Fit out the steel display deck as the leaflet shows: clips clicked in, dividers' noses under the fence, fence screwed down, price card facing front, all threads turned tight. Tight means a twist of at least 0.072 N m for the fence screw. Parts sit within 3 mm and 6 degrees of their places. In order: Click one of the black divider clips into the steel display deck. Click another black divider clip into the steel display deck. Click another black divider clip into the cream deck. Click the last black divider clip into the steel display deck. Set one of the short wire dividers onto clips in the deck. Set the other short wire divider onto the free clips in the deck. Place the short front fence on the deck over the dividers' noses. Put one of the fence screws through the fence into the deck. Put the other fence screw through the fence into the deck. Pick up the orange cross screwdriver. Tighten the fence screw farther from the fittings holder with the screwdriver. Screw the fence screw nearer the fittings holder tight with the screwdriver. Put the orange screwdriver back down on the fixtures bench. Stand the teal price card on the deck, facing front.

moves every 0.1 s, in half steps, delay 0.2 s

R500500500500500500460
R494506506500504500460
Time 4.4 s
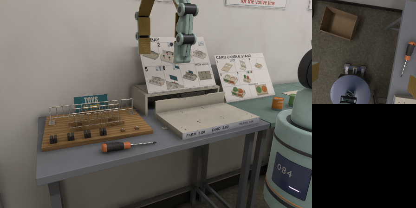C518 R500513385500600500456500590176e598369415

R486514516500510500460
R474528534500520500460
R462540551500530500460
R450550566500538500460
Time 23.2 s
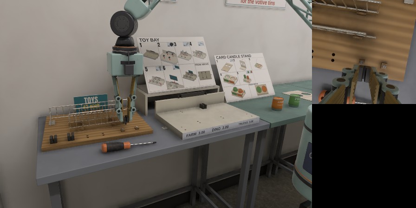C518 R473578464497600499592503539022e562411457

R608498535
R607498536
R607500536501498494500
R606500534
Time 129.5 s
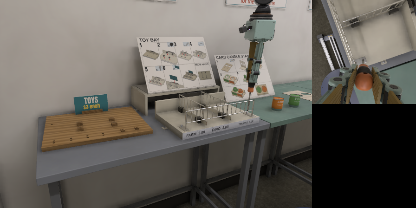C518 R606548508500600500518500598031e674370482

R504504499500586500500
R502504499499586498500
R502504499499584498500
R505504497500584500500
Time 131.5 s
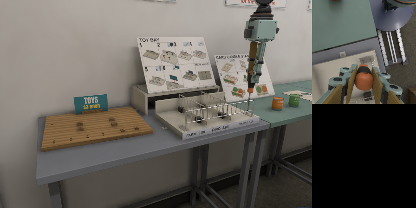C518 R607548506500600500499500400031e675370480

hold
hold
hold
R500496500
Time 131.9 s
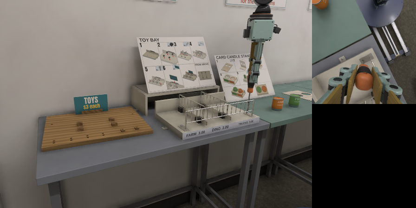C518 R607548506500600500484500401031e675370481

R501490502498494501500
R501490502498466501500
R503496501501436502500
R498500501502420499500
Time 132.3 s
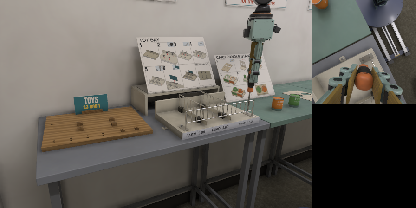C518 R607546506500600499488499401031e677370481

R500498500502418499500
R502498503500418500500
R502500503500418500500
R499500503500416500500
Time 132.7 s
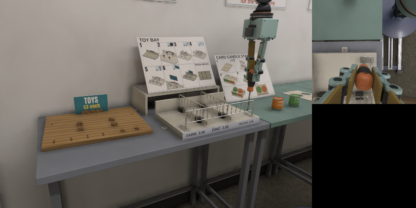C518 R607546507500600500537500407031e676370480

R499500503500416500500
R501498504500416500500
R499500503500418500500
R499500503500418500500
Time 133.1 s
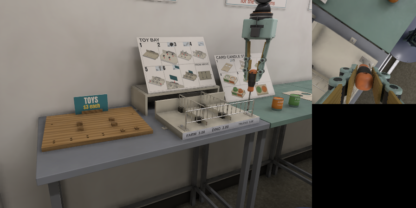C518 R608546507500600500583500444031e677370481

R498500504500416500500
R498500504500416500500
R497500502500418500500
R498500501500416500500
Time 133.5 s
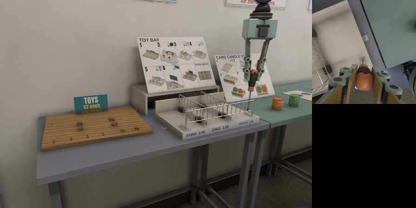C518 R607546508500600500600500502031e676370481

R498498501500416500500
R497500502500418500500
R496500501500418500500
R497500499500416500500
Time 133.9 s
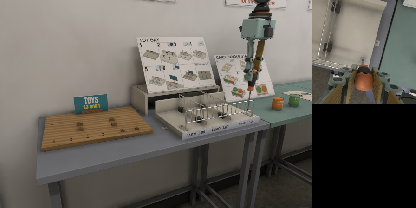C518 R607546508500600500576500565031e676370481

R501500497501416502500
R501500497501416502500
R496500498500416500500
R496498498500418500500
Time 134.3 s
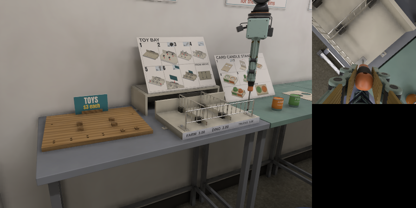C518 R606546508500600500525500597031e676370481

R499500498500418500500
R499500498500416500500
R496500498500416500500
R498498497500416500500
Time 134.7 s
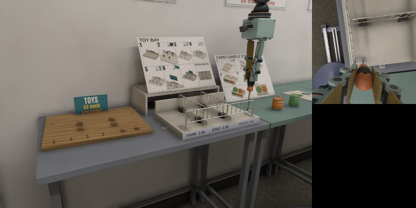C518 R606546508500600500466500594031e675370481

R501500497500418500500
R501500497500418500500
R501500497500418500500
R502498496500416500500
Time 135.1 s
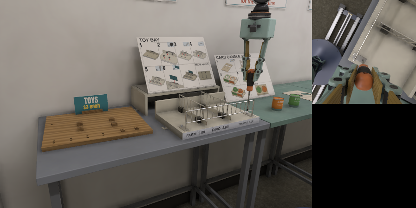C518 R606546507500600500423500563031e675370481

R501500497500434500500
R499500498500466500500
R500500500
hold
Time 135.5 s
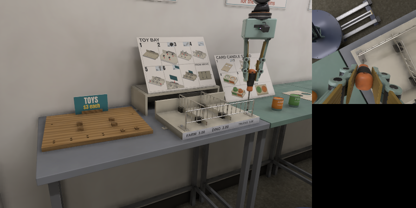C518 R606546507500600500401500512031e675370481

hold
R500506500
R502514499500504500500
R501512502500532500500
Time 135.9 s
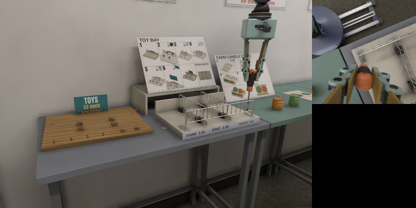C518 R606546507500600500400500508031e675370481

R499504503500564500500
R499504503500582500500
R499504503500586500500
R502504503500584500500
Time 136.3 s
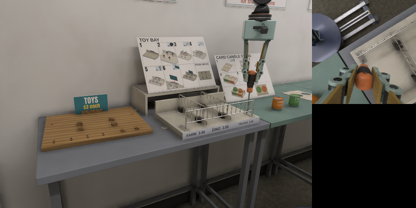C518 R606548507500600500407500538031e674370481

R502504503500584500500
R501504504499584498500
R499504503501586497500
R501504502501586497500
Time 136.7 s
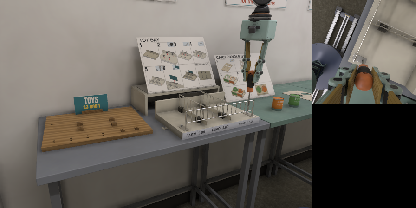C518 R606548508499600499439500579031e675370481

R506504501500584500500
R506504501500584500500
R504504502499584498500
R502504499501586497500
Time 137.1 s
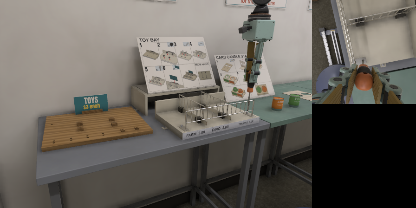C518 R607548508499600500503500600031e675370482

R504504499499586498500
R505504497500584500500
R502504499499584498500
R500504500498584497500
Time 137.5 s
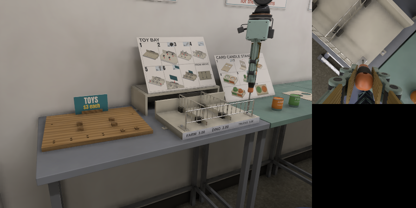C518 R607548508499600500560500580031e676370481

R504504499497586499500
R504504499497586499500
R504504495500586500500
R501504494499584498500
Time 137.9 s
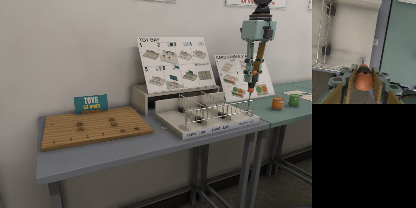C518 R607548508500600500592500538031e675370481

R499504496499584498500
R501504497497584499500
R501504497497584499500
R502504496498584501500
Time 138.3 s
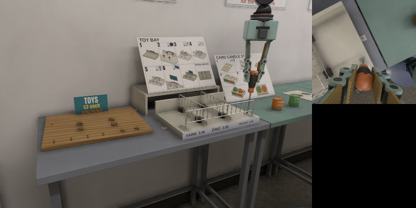C518 R608548507500600501596500471031e675370481

R502504496498586501500
R499504498497586499500
R499504498497586499500
R495504496499584498500
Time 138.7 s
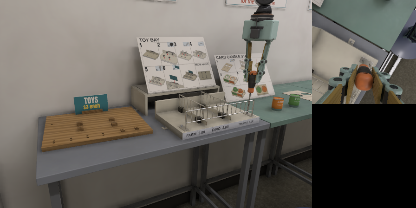C518 R608548507500600501568501426031e676370481

R498504494500584500500
R499504498498584501500
R499504498498568501500
R500504500498536501500
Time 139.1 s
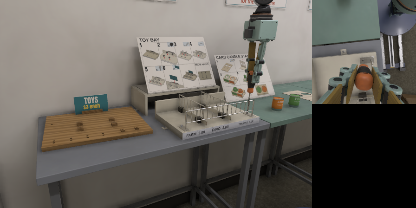C518 R607548506501600501513501401031e675370480

R499504498
hold
hold
R500496500
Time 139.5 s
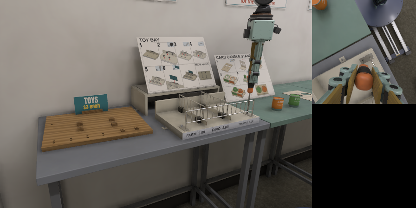C518 R607548506500600501482500402031e675370480

R501490502498494501500
R502490503498466501500
R501496502500436500500
R501500502500420500500
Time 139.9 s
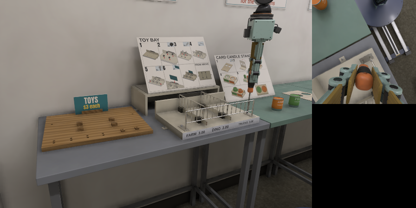C518 R607547506500600500484500401031e676370480

R501500502502418499500
R501498504500416500500
R499498503500416500500
R501500504500418500500
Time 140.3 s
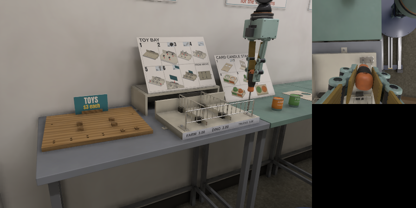C518 R608547507500600500535500406031e677370480

R501500504500418500500
R499500506500416500500
R498498504500416500500
R498500501502418499500
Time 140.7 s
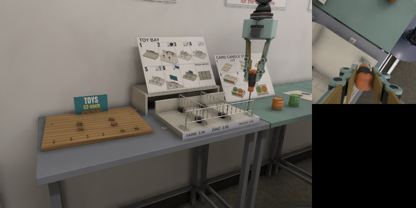C518 R608546508500600499586500450031e677370481

R500500500503418501500
R501500502501416502500
R499498506498416501500
R497500502500418500500
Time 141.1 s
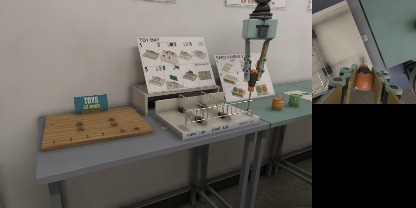C518 R608547508500600500600500500031e676370481

R497500502500418500500
R494500499502416499500
R497498502500416500500
R497500499500416500500
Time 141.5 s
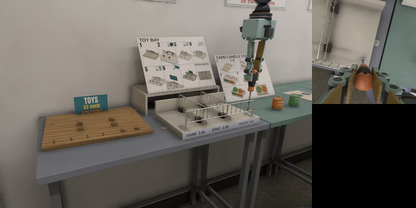C518 R607546508500600500577500564031e676370481

R497500499500418500500
R496500498500418500500
R497500499500416500500
R498500497500416500500
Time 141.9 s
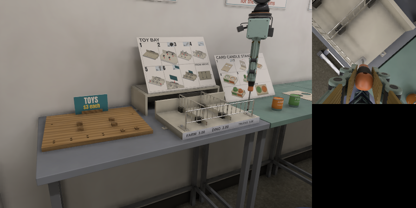C518 R606546508500600500534500594031e676370481

R498500497500418500500
R498500497500418500500
R498500497500416500500
R498500497500416500500
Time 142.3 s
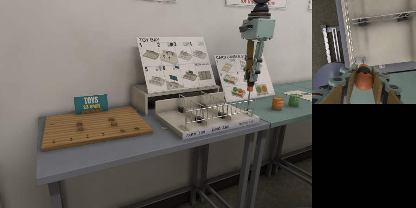C518 R606546508500600500467500594031e675370481

R499500496500416500500
R501498497500418500500
R502498499498418501500
R501500497500416500500
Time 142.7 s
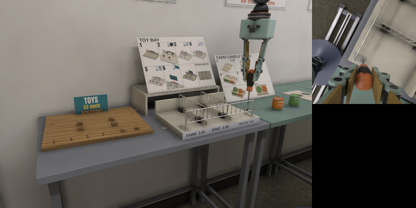C518 R605547507500600500423500564031e675370481

R501500497500434500500
R502500499500468500500
hold
R500500500
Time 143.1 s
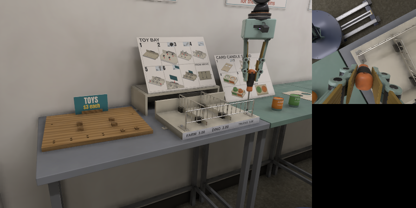C518 R605547507500600500401500513031e675370481

R500500500500500500500
hold
R500500500500498500500
hold
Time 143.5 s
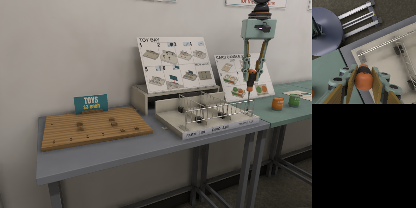C518 R606547507500600500400500509031e675370481

hold
R500506500
R501512497500506500500
R500512500500534500500
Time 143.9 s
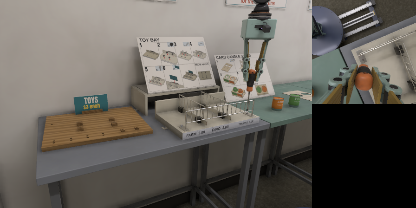C518 R606547507500600500400500509031e675370481

R498504501500564500500
R499504503500580500500
R499504503500584500500
R501504502500584500500
